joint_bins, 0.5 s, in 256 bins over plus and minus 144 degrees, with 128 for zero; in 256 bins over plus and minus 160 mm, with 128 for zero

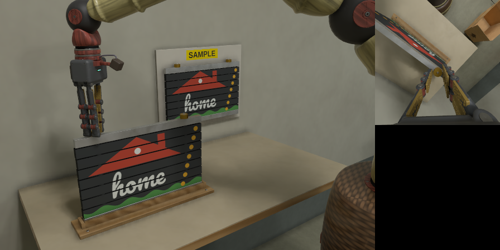R joints -23 39 14 54 0 72 1, 729 301 287, 0 0 -100, -37 93 0, 29. Torso joints 209. Base. Camera 20 820 538, 59 -76 -29, -80 -61 -2

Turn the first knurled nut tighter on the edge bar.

128 127 128 128 128 128 128 77 128 128 128 128
